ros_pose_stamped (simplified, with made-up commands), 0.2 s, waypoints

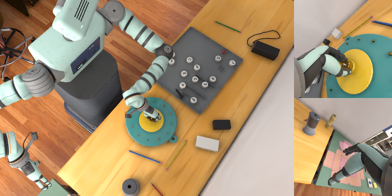R 361 -482 262, 1 0 -100, 94 -34 0, 81, tips 13 -10 103, 18 89 104, 3 90 105. L 517 0 60, 1 -1 -100, -94 -35 0, 24, tips 12 -20 105, 20 -56 106, 5 -57 106. Base. Camera 718 -311 1198, -23 31 -92, 79 61 1
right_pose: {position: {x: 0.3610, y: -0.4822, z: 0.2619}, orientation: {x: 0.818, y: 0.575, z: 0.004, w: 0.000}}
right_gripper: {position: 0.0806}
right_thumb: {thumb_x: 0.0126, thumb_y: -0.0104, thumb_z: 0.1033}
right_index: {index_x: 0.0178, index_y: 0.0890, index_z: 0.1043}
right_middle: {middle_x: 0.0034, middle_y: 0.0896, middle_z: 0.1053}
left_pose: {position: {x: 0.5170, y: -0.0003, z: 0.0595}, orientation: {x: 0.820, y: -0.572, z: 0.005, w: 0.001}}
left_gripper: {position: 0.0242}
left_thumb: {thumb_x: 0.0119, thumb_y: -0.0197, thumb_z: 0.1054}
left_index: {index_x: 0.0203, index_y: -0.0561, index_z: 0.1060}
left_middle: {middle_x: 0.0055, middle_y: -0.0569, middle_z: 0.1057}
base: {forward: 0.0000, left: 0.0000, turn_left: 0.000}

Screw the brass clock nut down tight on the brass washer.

right_pose: {position: {x: 0.3611, y: -0.4817, z: 0.2621}, orientation: {x: 0.818, y: 0.576, z: 0.004, w: 0.000}}
left_pose: {position: {x: 0.5177, y: -0.0002, z: 0.0598}, orientation: {x: 0.797, y: -0.603, z: 0.001, w: -0.001}}
left_gripper: {position: 0.0090}
left_thumb: {thumb_x: 0.0129, thumb_y: -0.0287, thumb_z: 0.1034}
left_index: {index_x: 0.0193, index_y: -0.0521, index_z: 0.1050}
left_middle: {middle_x: 0.0055, middle_y: -0.0547, middle_z: 0.1054}
base: {forward: -0.0001, left: -0.0001, turn_left: -0.001}
